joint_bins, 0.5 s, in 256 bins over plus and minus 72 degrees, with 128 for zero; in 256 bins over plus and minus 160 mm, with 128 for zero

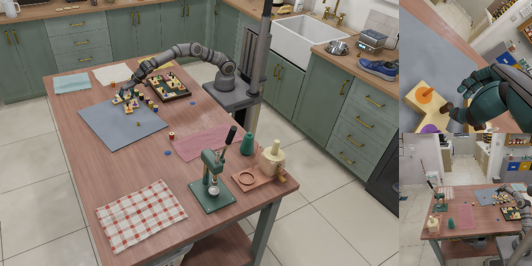R joints 13 52 28 53 -45 40 34, 718 -13 80, 11 -2 -99, 97 -21 12, 25, tips 13 21 104, 20 58 106, 6 58 105. Torso joints 522. Base. Camera 1108 1440 1084, -39 -65 -65, -87 49 4

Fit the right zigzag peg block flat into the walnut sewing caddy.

128 128 128 128 128 128 128 79 128 128 128 128 128 128 128 128 128 128 128 128 128
